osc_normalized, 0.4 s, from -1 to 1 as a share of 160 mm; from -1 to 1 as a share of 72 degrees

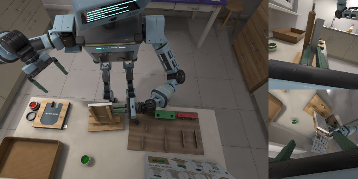R 397 -255 387, 34 44 -83, -80 60 -1, 110. L 461 -8 160, 0 -100 0, -100 0 0, 15. Base. Camera 814 67 973, -51 5 -86, 8 100 1

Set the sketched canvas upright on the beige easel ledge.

[0.000, 0.000, 0.000, 0.000, 0.000, 0.000, -1.00, 0.003, -0.009, -0.020, 0.000, 0.000, 0.000, 0.83, 0.000, 0.000, 0.000]
